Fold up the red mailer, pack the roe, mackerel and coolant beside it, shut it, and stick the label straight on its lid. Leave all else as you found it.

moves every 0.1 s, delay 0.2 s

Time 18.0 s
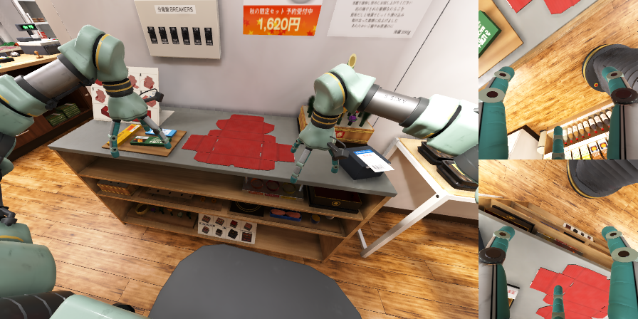C542 R554591345500600500403500524142t500418647i571541647m429541647e603539294 L426576357500600500597500476142t500582647i571459647m429459647e382540307 E513542

R501499499 L501498499
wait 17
R500499497t500501500i499500500m501500500 L504499498500498500500t500499500i499501500m501501500
R498499491500496500500t500509500i492496500m508496500 L522503499500489500500t500491500i492505500m508505500
R495500483500493500500t500512500i490494500m510494500 L542507500500479500500t500488500i490506500m510506500
R494500478500490500500t500511500i491494500m509494500 L560511501500470500500t500489500i490506500m510505500
R493501475500489500500t500508499i491495499m509495499 L568512501500466500500t500492500i491505500m510505500e538510535
R493501475500488500500t500506500i491495500m509495500 L570513501500464500500t500494500i490505500m510506500
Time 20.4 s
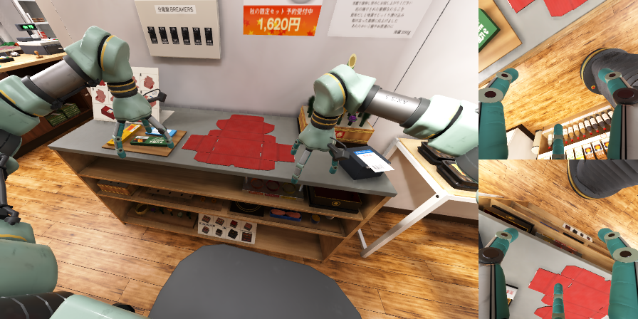C542 R553591343500600500402500521131t500426647i564537647m436537647e603539294 L430577357500600500599500484132t500574647i564463647m436463647e384541309 E513542

R492501474500488500500t500505500i491495500m509495500 L570513501500464500500t500495500i490505500m510506500
R492501474500488501500t500506500i490494500m510494500 L570513501500464500500t500495500i490505500m509506500e551509534
R492501474500488501500t500507500i490494500m510494500 L570513501501463500500t500493500i490506500m510506500
R492501474500488501500t500508500i490494500m510494500 L571512502501463500500t500492500i490506500m510506500e556506529
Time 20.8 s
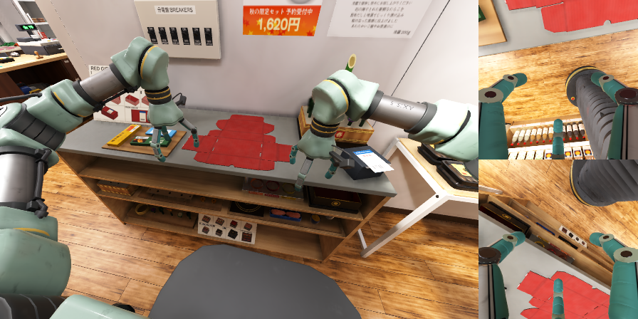C542 R550592335501600500400501508107t500436647i552530647m448530647e606540292 L454582357500600499597500526105t500564647i551470647m449471647e400545322 E513542

R492501474500488500500t500508500i490494498m510494498 L571513502501463500500t500491499i490506498m510506498e557508526
R492500474500488500500t500508500i490494494m510494494 L570512502500464500500t500492500i490506494m510506494e559505523
R492500474500488500500t500508500i490494491m510494491 L570513501500464500500t500492500i490506490m510506490
R492500474500488500500t500508500i489494488m511494488 L569513501500464499500t500492500i490506488m510506488
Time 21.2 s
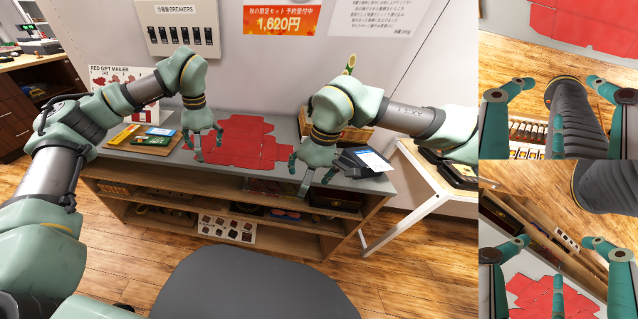C542 R547592327500600501400500495081t500446647i540523646m460523646e607540291 L476586358500600500579500561080t500554647i539477646m461478646e417546331 E513542

R492501474499488500500t500511494i496498494m504498494 L570513501501464499500t500489494i496502494m504502494e564509514
R491501474499488500500t500512491i497498495m503498495 L569513501501464499500t500488491i497502495m503502495
R491501475499488500500t500512489i498499498m502499498 L566512501501465500500t500488489i498501498m502501498
R494500482500491500500t500510494i497498498m503498498 L548509500500474500500t500490494i497502498m503502498
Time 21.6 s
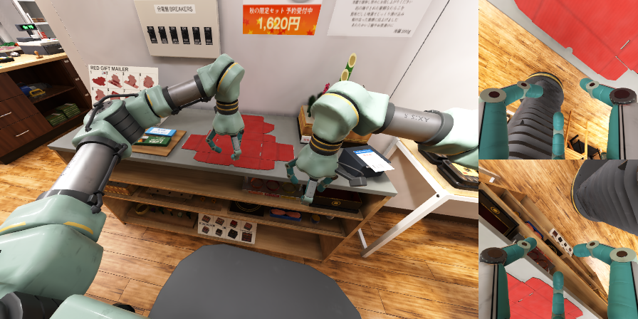C542 R545592319500600500402500482056t500458644i529517635m471517635e608540290 L497590359500600499550501587056t500542644i529483635m471484635e436549335 E513542

R496500489t500510499i490494494m510494494 L528504499t500490500i490506495m510506495
Rt500499501i500500499m500500499 Lt500501501i500501500m500499500
Rt500499496i501501500m499501500 Lt500500496i501499500m499499500
Rt500497497i505503502m495503502 Lt500503497i505497502m495497502
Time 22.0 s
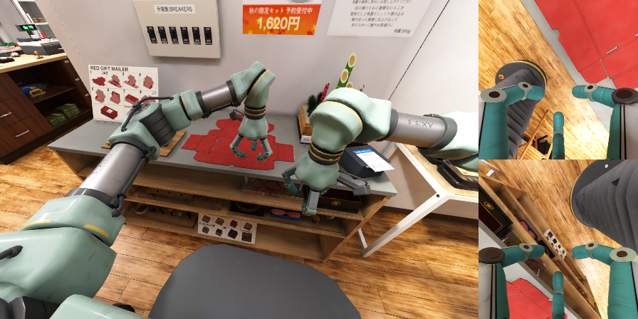C542 R543593314500600500404500473043t500470636i525514632m475514632e608540290 L512593359500600499526501597043t500530636i525485632m475486632e447550336 E513542

Rt500500497 Lt500500498
Lt500500499
Rt500501499
R500498498 L499498498
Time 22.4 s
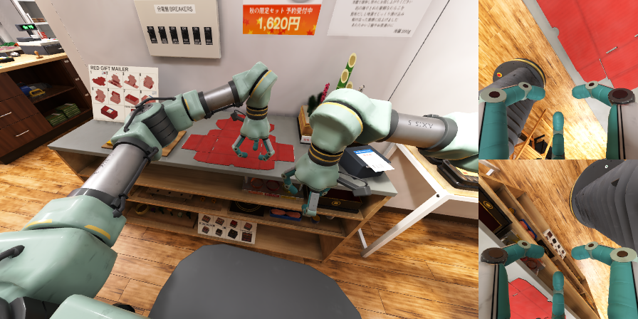C542 R542593314500600500404500472046t500468633i527515632m473515632e608540290 L512593359500600499524500597046t500532634i527485632m473485632e448551336 E513542

hold
hold
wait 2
B502502500
B509507501
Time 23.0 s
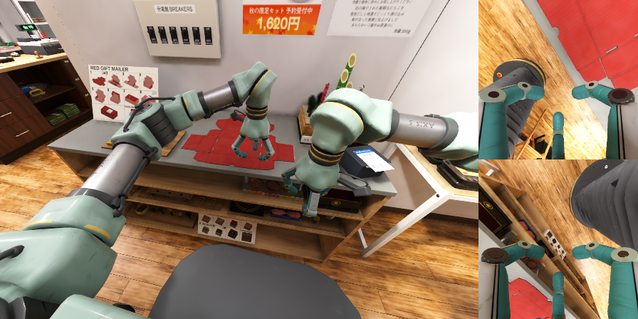C542 R543593314500600500404500472046t500469633i527516632m473516632e608540290 L512593359500600499524500597046t500531633i527484632m473485633e448551336 E513542

B519515503
L498500502 B530523505
R496500504 B539530506
B546535507
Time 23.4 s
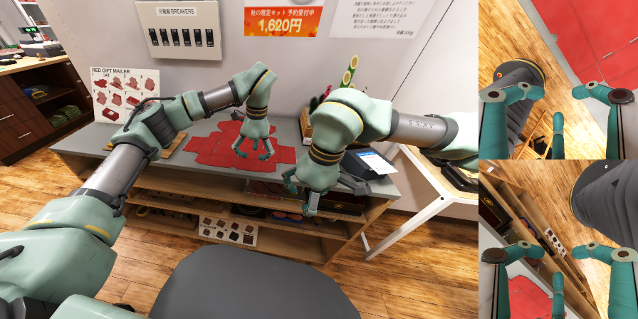C542 R542592315500600501404500472046t500469633i527516632m473516632e608540290 L512592360500600500524500597046t500531633i527484632m473485633e448551337 E513542

B550538508
B552539508
L500497497501500500500 B551539508
B548537508
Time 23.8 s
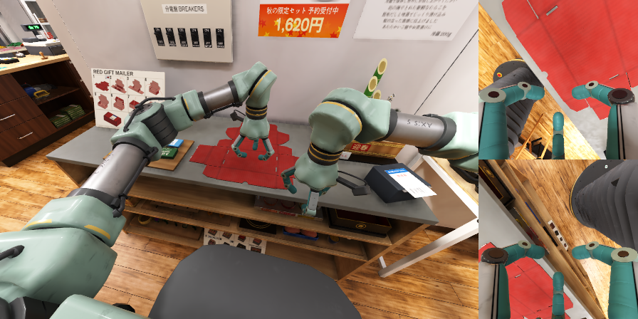C542 R542593314500600500404500472046t500469633i527516632m473516632e608540290 L512593359500600499524501597046t500531633i527484632m473485633e448550336 E513542

B543534507
B537528506
B528521504
B517513503
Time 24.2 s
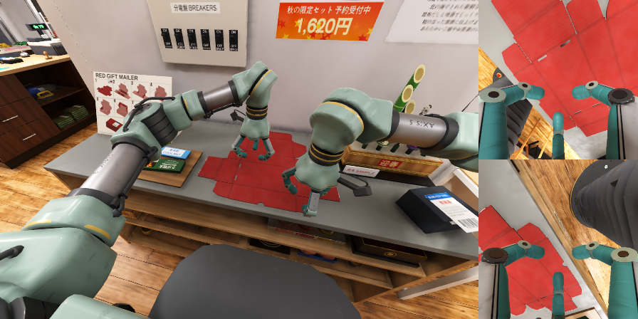C542 R543593313500600500404500472046t500469633i527516632m473516632e609540289 L512593359500600500524500597046t500531633i527484632m473485633e448550335 E513542

hold
hold
hold
hold
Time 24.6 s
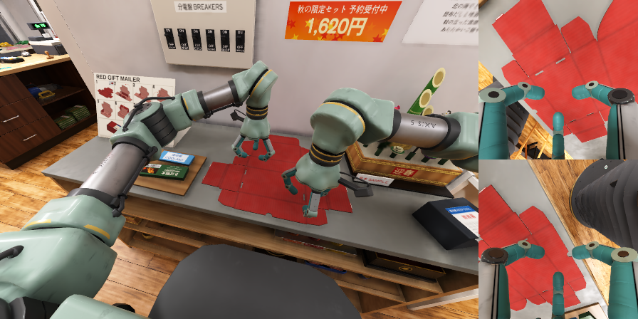C542 R543592313500600500404500472046t500469633i527516632m473516632e608540289 L512592358500600500524500597046t500531633i527484632m473485633e448550335 E513542

hold
hold
hold
hold
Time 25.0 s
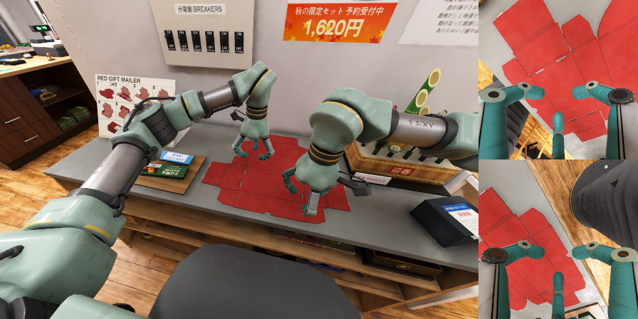C542 R542593314500600500404500472046t500469633i527516632m473516632e608540290 L512593359500600500524500597046t500531633i527484632m473485633e448550336 E513542

hold
E489500
E469501
E449502
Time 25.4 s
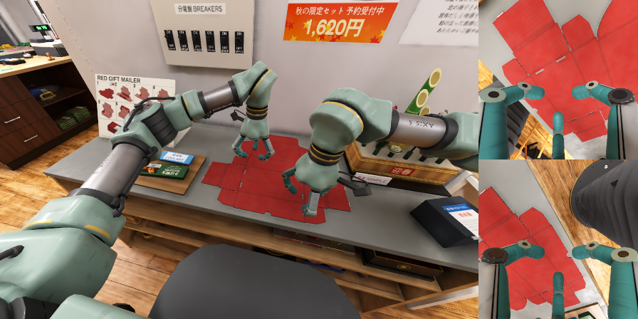C542 R542592314500600500404500472046t500469633i527516632m473516632e608540291 L512592359500600500524500597046t500531633i527484632m473485633e447550336 E513542

E444502
E458501
R500499499
hold
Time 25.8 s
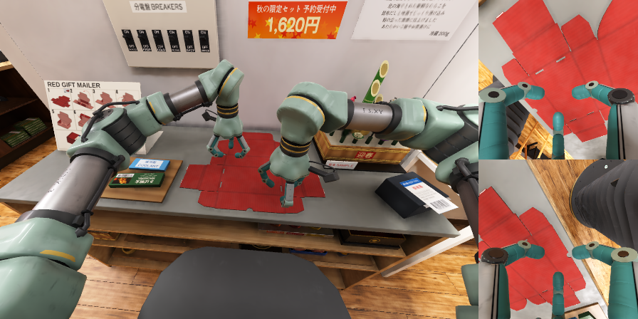C542 R524592321500600500412500453046t500469633i527516632m473516632e593540311 L486592359500600500504500600046t500531633i527484632m473485633e427550324 E502542

hold
hold
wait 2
R490508500502500500500 L512514512
R480517502503500500500 L523529524
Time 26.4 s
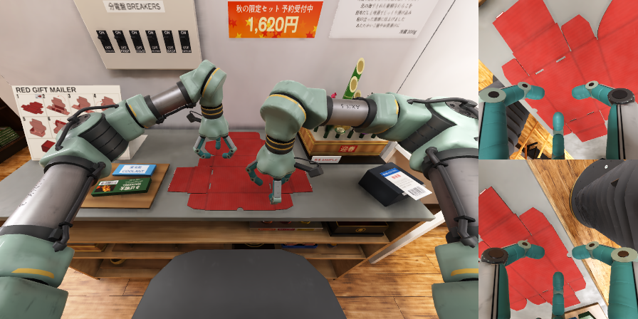C542 R521592322500600500413500451046t500469633i527516632m473516632e590540314 L481592359500600500501500600046t500531633i527484632m473485633e424550321 E500542

R471526503505500500500 L529545530
R468529505505500500500 L526552528
R467529505506500500500 L517557518e527530502
R466528504506500500500 L509557509e516533499
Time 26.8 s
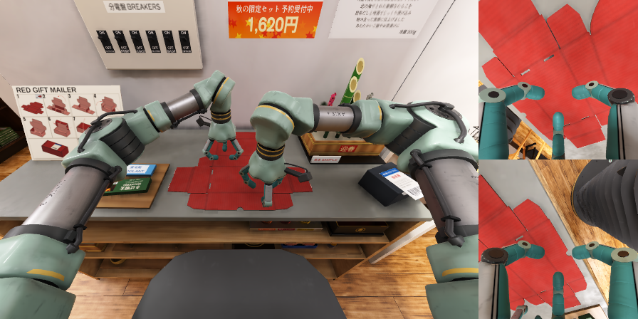C542 R516598323500600503413502451046t500469633i527516632m473516632e586542316 L488601365500600499501501600046t500531633i527484632m473485633e431554323 E500542

R466529503506500500500 L503548502
R466529504506500500500 L501535500
R466530504506500500500 L500523499
R468528504506500500500 L500515499
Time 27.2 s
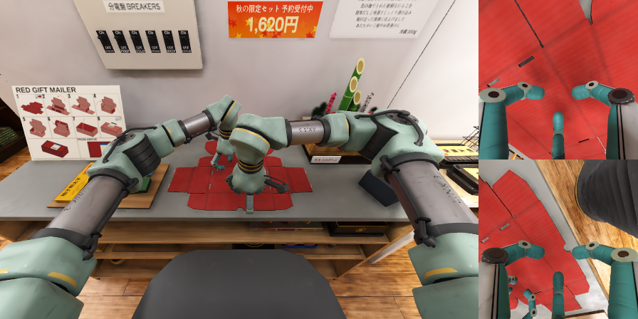C542 R504609325500600510413505451046t500469633i527516632m473516632e573550321 L491620369500600500501500600046t500531633i527484632m473485633e438565323 E500542

R477520502505500501500 L500509498
hold
Li498501500m502501500
Lt500497500i495503499m505502499
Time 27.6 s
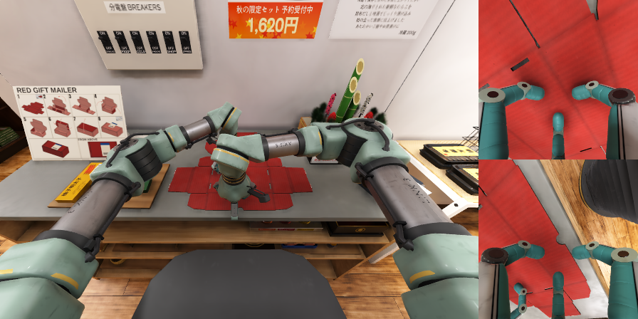C542 R496616327500599515413508451046t500469633i527516632m473516632e566554323 L491622370500600501501499600046t500531632i527485631m473485631e438567323 E500542

Lm505503499
R500499500 Lt500497500
hold
R500500500499500500500 Lt500499501i501500501m499500501
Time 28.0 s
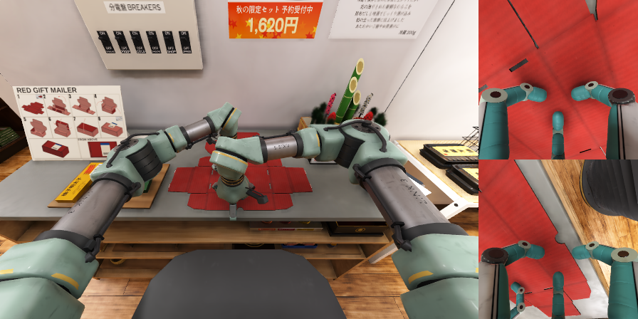C542 R495616327500599516413508451046t500469633i527516632m473516632e565555323 L491622370500600501501499600039t500530631i523487630m477486630e438567323 E500542

R500507501495500500500 L500508497i502499502m498499502
R500514503491500500500 L500510497t500500502
R500517504491500500500 Lt500501502m497498502
R500514504 Li503498502
R500508507
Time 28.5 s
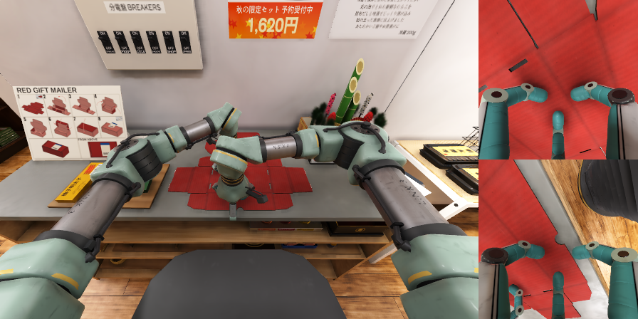C542 R495619327500599510413505451046t500469633i527516632m473516632e565558323 L491623370500600501501499600038t500529630i523487630m478487630e438567323 E500542

R500503509501500500500 Li503498503m496498503
R500499508507500500500
R500496505514500500500 Lt500502502
R500494501519500500500i498499499m502499499
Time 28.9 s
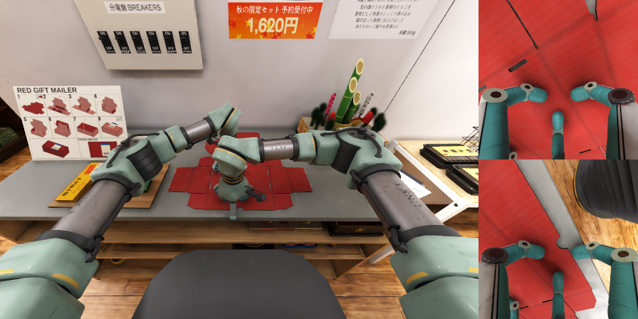C542 R495622330500600507413503451046t500469632i527516632m473516632e565559323 L491623370500600502501498600038t500529630i523487629m478487629e438567323 E500542

R500493500521500500500t500502499i494497498m505497498
R500493500521500500500
R500493500519500500500t500502499i494496498m503498499
R500493500517500500500t500499501i498499501m497502502
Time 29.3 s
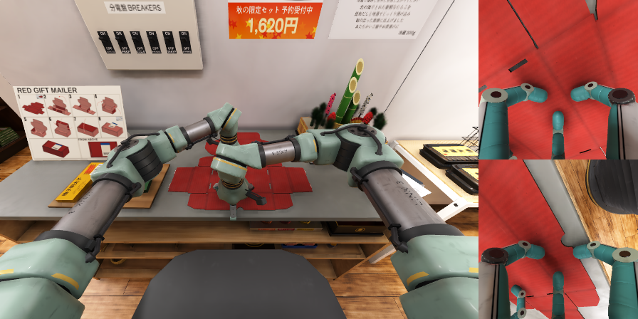C542 R495620331500597526413513452045t500470632i528517632m476514631e564556323 L491623370500600501501499600038t500529630i523487629m478487629e438567323 E500542

R500493501515500500500t500498501i498498500
R500493501513500500500i497498500m496502502
R500493501511501500500i496497499
R500493501509501500500i494496498
